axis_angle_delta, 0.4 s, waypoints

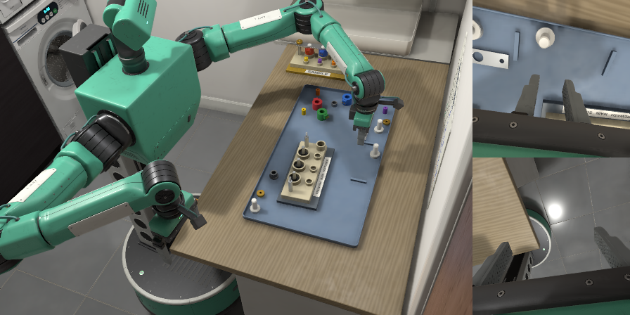R 440 -372 246, 0 0 -100, 0 -100 0, 110. L 665 266 95, -1 0 -100, 14 -99 0, 31. Base. Camera 956 -796 1161, -42 56 -72, 86 49 -12

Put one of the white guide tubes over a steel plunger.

right position: 0.0 0.0 0.0
left position: 4.1 2.5 -1.6; rotation: 0.48 -0.87 -0.07 0.5
base: 0.0 0.0 0.0
